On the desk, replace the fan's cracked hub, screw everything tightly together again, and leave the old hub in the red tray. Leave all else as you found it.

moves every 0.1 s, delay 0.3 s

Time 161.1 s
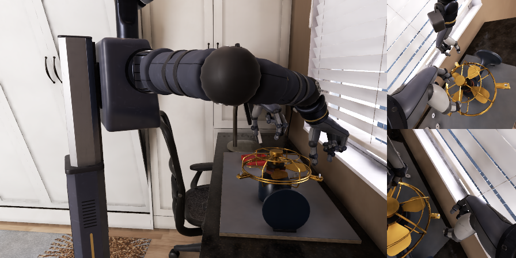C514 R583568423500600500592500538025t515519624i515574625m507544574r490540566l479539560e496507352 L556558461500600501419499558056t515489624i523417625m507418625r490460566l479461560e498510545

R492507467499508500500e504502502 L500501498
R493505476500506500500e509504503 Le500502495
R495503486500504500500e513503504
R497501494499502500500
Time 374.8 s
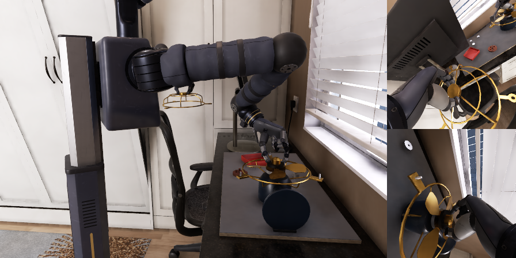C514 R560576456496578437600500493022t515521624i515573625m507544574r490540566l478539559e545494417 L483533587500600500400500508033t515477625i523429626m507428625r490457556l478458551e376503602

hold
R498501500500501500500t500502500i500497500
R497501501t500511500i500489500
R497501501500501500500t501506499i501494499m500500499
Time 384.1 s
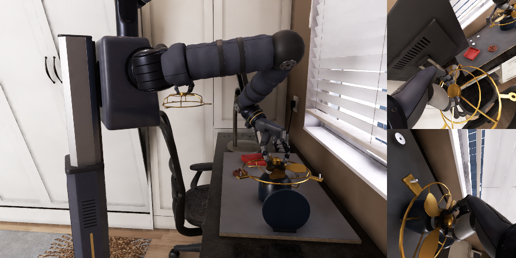C514 R560576455489577437599500483022t515521624i515573625m506543574r490540566l479539559e545491421 L483533587500600500400500508033t516476624i523428625m507428626r490457556l478458551e376503602

hold
Rt500504500i500496500
Rt500512500i500488500 Lt501481495
R497501499500501500500t501513497i502487497m500500499r500500499l500500499
Rt500502500i500497500m500500501r500501500l500500501
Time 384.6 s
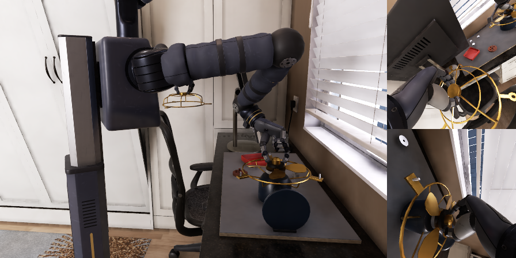C514 R560576455490577437599500485022t515521624i515573625m506543574r490540566l479539559e545491421 L483533587500600500400500508033t516476624i523428625m507428626r490457556l478458551e376503602

R498501499500501500500t501511497i502487497m500500499r500500499l500499500
R498501499500501500500t503530489i505469488m500500497r500500498l500500498
R498501499500501500500t506546475i509455473r500500497
R498501499500501500500t506548472i510454470m500500497r500500497l501501497
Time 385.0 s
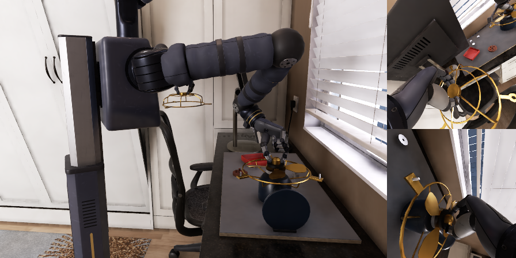C514 R560576455490577437599500484012t515527624i515566625m506543574r490540566l479539559e545491421 L483533587500600500400500508033t515476624i523429625m507428626r490457556l478458551e376503602

R498500500500502500500t506546474i510456472m500500497r500500497l501501498
R499500500500505500500t505542478i509457475m500500497r500500497l501501498
R500500499500510500500t505539480i509458477m500500497r500500497l500500498
R501500499500516500500t504537482i508460479m500500497r500500497l500500498
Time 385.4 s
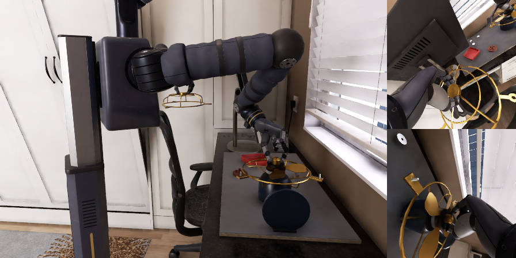C514 R560576455488577437598500482008t516531623i515565625m507544570r490540562l479540556e545491421 L482533587500600500400500508033t515476624i523429625m507428626r490457556l478458551e376503602

R501500499500521500500t504535484i507463482m500500497l500500498
R501500498500523500500t505533486i506466484m500500497r500501498l500501498
R500500498500522500500t506532487i506468486r500501498l500501498
R499500499500518500500t506531488i504472488m500501498
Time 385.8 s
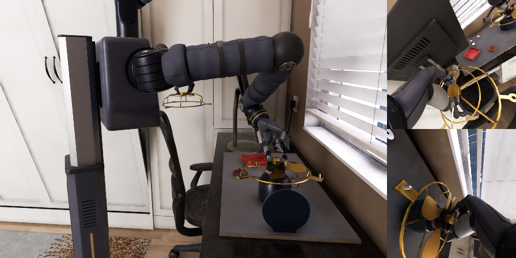C514 R560576455477577440594500465009t514530624i515564625m507544566r490540559l479540554e545493422 L483533587500600500400500508033t515476624i523429625m507428626r490457556l478458551e375503602

R497500499500513501500t507530489i504476490r499501499l500501499
R496500500500507501500t508528490i503479492
Rt508526491i503480493r500501499
Rr500502499
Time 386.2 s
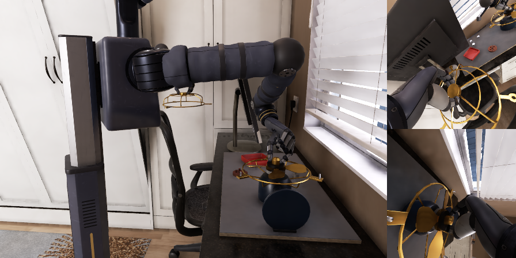C514 R561576455462577449580499440010t512527625i517561624m507544563r490541557l478541551e546496422 L483533587500600500400500508033t515476624i523429625m507428626r490457556l478458551e376503602

R497500500
Rt505520494i502483494r500501500 L498500500
Rt501507498i500494498r500499500 L500500496500501500500
Rt500499500i500501500 L503499490500502500500
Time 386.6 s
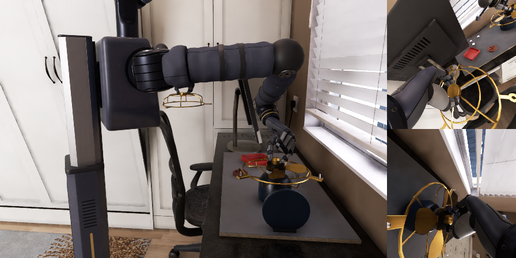C514 R561576455460577450577500437010t514528624i517563625m507545563r490543556l478542551e546497422 L483533587500600500400500508033t515476624i523429625m507428626r490457556l478458551e376503602

Rt500498500i500502500r500499500 L510499479500503499500
Rt500497500i500503500 L516499468500504499500
Rt500496500i500503500 L521499459500505500500
R498500499t500493500i499508500m500499505r500500503l501498502e501503517 L525499453500505500500e577498523
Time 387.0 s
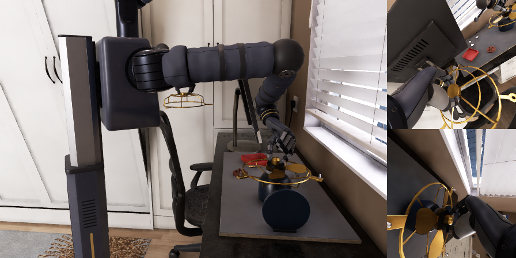C514 R561576455459577450577500437014t513526624i517565625m507545563r490542556l478542551e546497423 L485533582500600500401500511033t515476624i523429625m507428626r490457556l478458551e380503604

R498496499t501495500m500498507r500499504l500499503e501498518 L527499449499506499500
R498491499i499504500m500498507r500499507l501498505e500493516 L527499448500506499500
R498485498t501500500m499500506l500499503e499489513 L526500448500506500500
R499482495500499499500r500499504e499490509 L526499448499506500500
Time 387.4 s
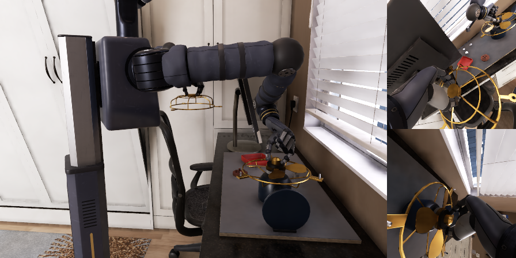C514 R561575455459577450577500437021t513521624i516571625m507544566r490542558l478541552e546497423 L495533566500600500402500518033t515476624i523429625m507428626r490457556l478458551e396503610

R502486487502495498500m500501503r500500502l500500502e499494498 L527498447499506499500
R504493478504491497500r500500502e498496486 L527499447500507499500t503481495m498510496
R507496467506487496500e495497472 L526501446500507500500
R509497460507484496500r500500501l500500502e491501459 L526503446500506500500
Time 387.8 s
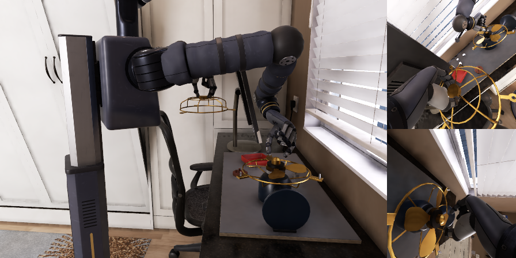C514 R561569454461577450578500438023t514520624i515574625m506543573r490540564l478540556e545490422 L508533544500600500404500526033t515476624i523429625m507428626r490457556l478458551e427500612

R510496456508483496500 L526507447500506500500t502480495m498511497
R510496455509482496500e478509444 L525511448500506499500t502479495i501511498
R510496455509481496500l501499501e470522439 L524516449499506499500t502479494m498511496
R510497455510481497500e461532438 L524518450499506500500
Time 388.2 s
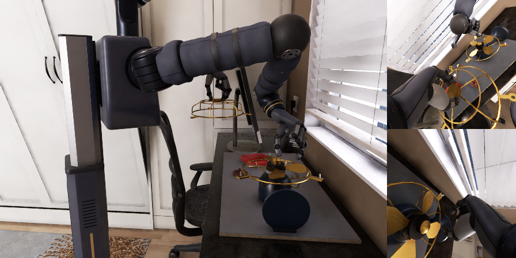C514 R566567440476584452590501456023t514520624i515574625m506543574r490540566l478540559e541486404 L521535522500600500406500535033t515476624i523429625m507428625r490457556l478458551e456498603

R510500454510480498500e454534445 L524519450500506500500t502481495i501510498m498510496
R510505454511479498500 L524520451500506499500
R507514460512478499500 L524520452500506499500t502483496i501509498m498509497
R504522466513476500500 L524519452500506499500
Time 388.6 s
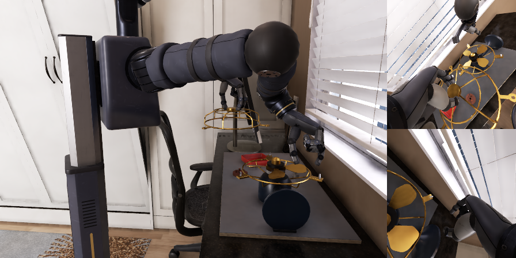C514 R572566421492592461599501483023t514520624i515574625m507543574r490540566l479539560e523495371 L533541500499600500410499543033t515476624i523429626m507428625r490457556l478458551e477501587

R501528471513475502500 L525519452499506500500
R500531474513476503500 L525519453499506500500
R501529478513478504500 L522518457499506499500
R501525481511481504500 L519516462500505499500e510512460
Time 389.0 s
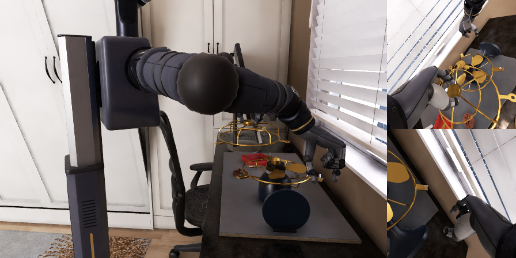C514 R576575405504598479597501523023t514520624i515574625m507543574r490540566l479539560e489511350 L546551476499600501415499552033t515477624i523429626m507428625r490457556l478458551e493507563

R501519485509485503500 L515513470500504499500e507510465
R501515489506488502500 L511508478499503499500e504509473
R500510495504491501500 L507506488499502500500
R499505500502495501500 L504504495499501500500
